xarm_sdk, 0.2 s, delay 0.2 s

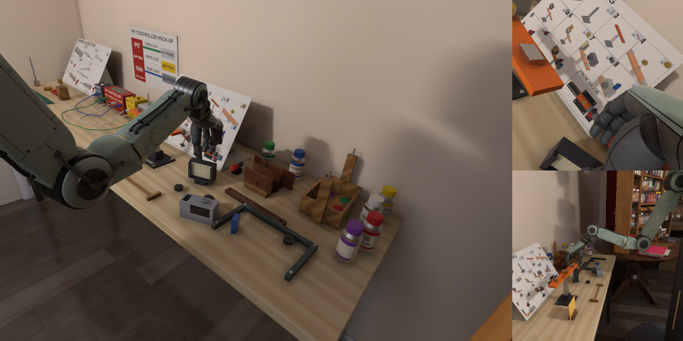R 402 533 919, 0 0 -100, 43 90 0, 44, tips 19 24 148, 30 88 149, 8 88 150, -13 49 79. Base. Camera 405 -323 1354, 18 85 -50, 98 -15 11
arm.set_servo_cartesian([402.0, 533.1, 919.4, 179.8, 0.0, 154.5])
arm.set_gripper_position(326)
arm.move_thumb(19.3, 24.4, 148.2)
arm.move_index(30.5, 87.6, 149.5)
arm.move_middle(8.3, 87.9, 150.0)
arm.move_ring(-13.4, 48.7, 79.3)
base.move(0.0, 0.0, 0.0)

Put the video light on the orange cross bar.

arm.set_servo_cartesian([401.3, 532.6, 884.8, 179.9, 0.0, 154.5])
arm.set_gripper_position(256)
arm.move_thumb(19.3, 29.4, 149.2)
arm.move_index(30.5, 83.6, 150.5)
arm.move_middle(8.3, 82.9, 150.0)
arm.move_ring(-13.4, 48.7, 79.0)
base.move(0.1, 0.0, 0.0)
